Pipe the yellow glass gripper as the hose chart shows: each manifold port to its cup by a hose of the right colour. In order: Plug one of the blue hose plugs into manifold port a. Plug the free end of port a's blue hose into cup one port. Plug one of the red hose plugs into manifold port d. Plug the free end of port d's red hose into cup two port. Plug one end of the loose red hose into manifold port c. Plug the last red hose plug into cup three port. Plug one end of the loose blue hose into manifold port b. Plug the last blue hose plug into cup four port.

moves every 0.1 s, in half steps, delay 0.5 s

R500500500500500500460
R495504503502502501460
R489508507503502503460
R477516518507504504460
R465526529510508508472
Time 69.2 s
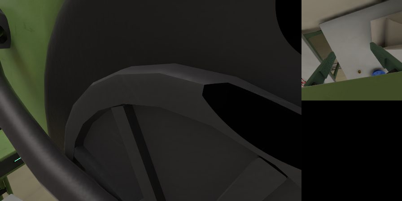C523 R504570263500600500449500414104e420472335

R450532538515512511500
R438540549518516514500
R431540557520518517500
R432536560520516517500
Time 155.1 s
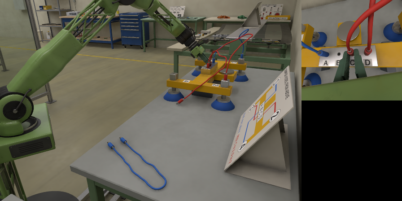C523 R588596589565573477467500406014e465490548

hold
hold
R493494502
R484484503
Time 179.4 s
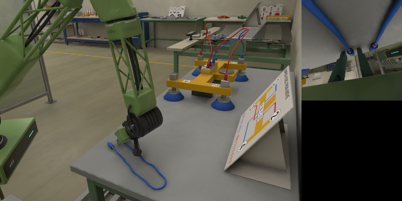C523 R464632451459570559418500443027e460476418

hold
hold
hold
R502488501
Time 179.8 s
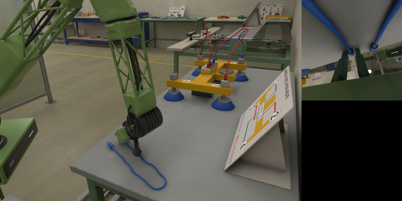C523 R464632451459570559418500443016e460476418

R503472503
R506450506497496497500
R514432509493490496500
R522416516489486494500
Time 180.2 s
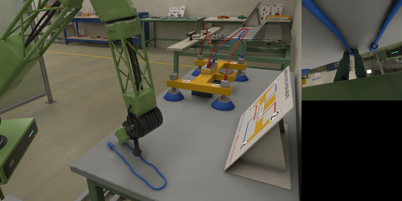C523 R464632451459570559418500443014e460476418

R529410520484482491500
R532408523481480487500
R534408526480480485500
R537410529478482482500
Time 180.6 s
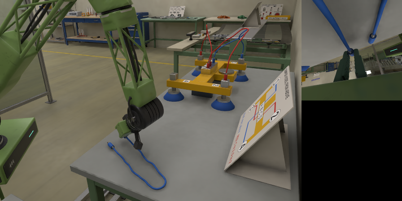C523 R466622453458572556420500440014e452468421

R537412529477482482500
R533422528478484482500
R530434525484488484500
R522452518489492488500
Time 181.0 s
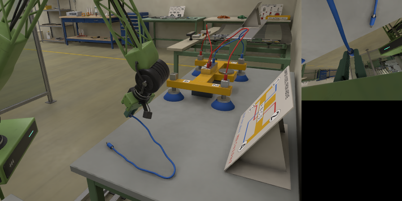C523 R473601458459582539429498429014e435453433

R511472510492496493500
R504488506
R502496501501500498500
hold
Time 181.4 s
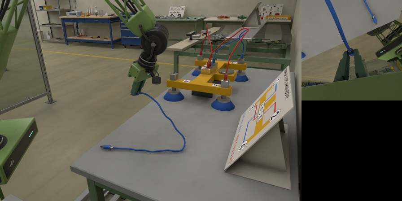C523 R480584464467592521438495422014e420444442

hold
hold
hold
B501502502
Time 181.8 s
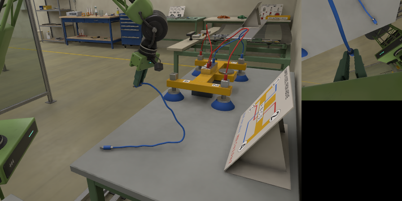C523 R482580465470594517439495421014e416442443

B505507513
R499500502 B512516531
B518524547
B522528557
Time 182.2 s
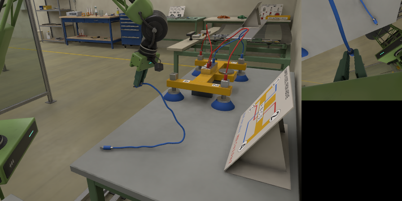C523 R482580465470594517439495421014e416442443

B524528559
B524525555
B520519544
B512511527
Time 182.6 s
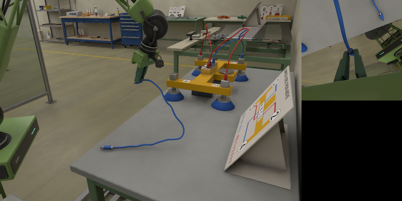C523 R482580480469594516444495417014e418442451

hold
hold
hold
hold
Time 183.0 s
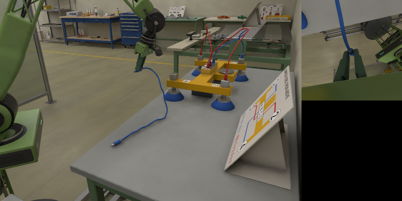C523 R480580521467594509460495409014e421442482

hold
hold
R510500503499500497500
R523502507495498496500
